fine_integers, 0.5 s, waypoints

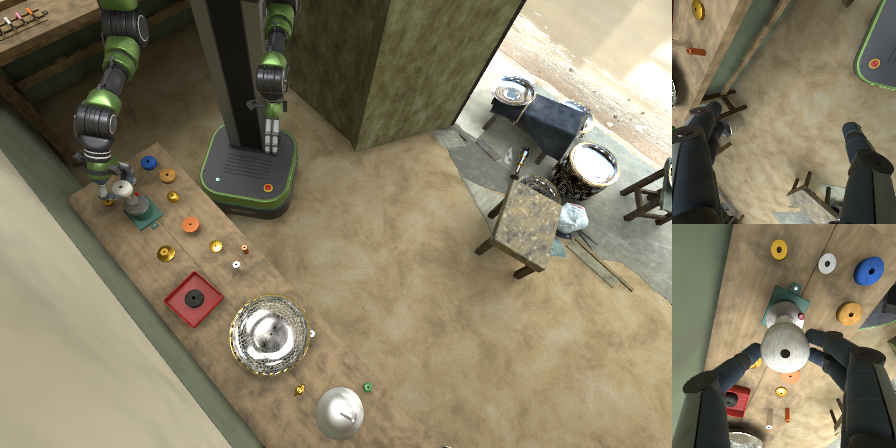R 617 -154 185, 0 0 -100, -99 13 0, 45, tips 0 -31 145, 12 31 147, -12 31 146. L 329 246 157, 43 4 -90, -90 -9 -43, 126, tips 0 75 145, 12 -74 147, -12 -74 147. Base. Camera 1081 471 1226, -41 2 -91, -14 99 9
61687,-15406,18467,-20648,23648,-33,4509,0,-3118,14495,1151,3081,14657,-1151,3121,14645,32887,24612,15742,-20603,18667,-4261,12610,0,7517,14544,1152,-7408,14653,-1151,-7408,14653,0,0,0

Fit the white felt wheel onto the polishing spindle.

61672,-15366,15416,-20650,23648,-32,3024,0,-2266,14326,1151,2428,14561,-1152,2456,14540,32878,24617,15743,-20600,18667,-4255,12610,0,7520,14542,1152,-7410,14652,-1151,-7410,14652,4,8,0
